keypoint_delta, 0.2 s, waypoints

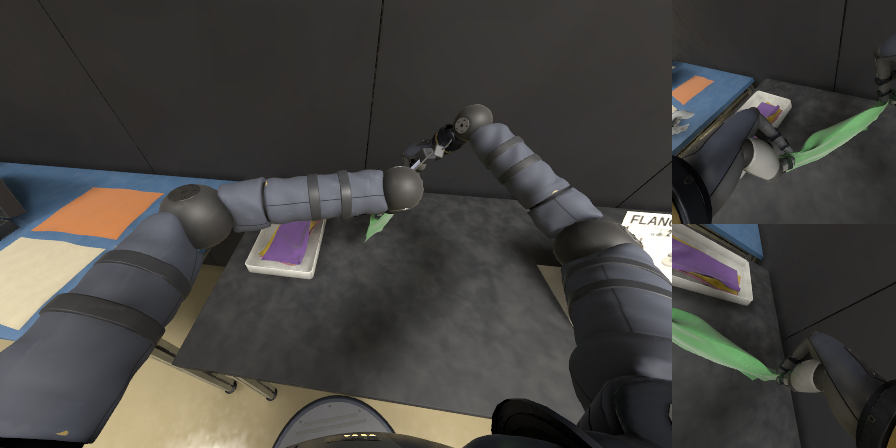R 228 393 574, 10 99 9, -71 0 70, 0, tips 10 41 125, 17 51 125, 6 45 63, -10 43 56, -22 42 51. L 94 398 429, 27 93 25, 69 0 -73, 0, tips 14 -30 124, 18 -44 123, 7 -45 63, -10 -43 56, -22 -42 51. Base. Head -8 46. Camera 585, 0 72 70, 100 0 0

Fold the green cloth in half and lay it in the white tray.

R497499507499501502497501500t507527490i505476489m500500500r500500500l501499501 L510500494497500506495500504t503480494i504517491m500500500r500500500l500500500 B500500500
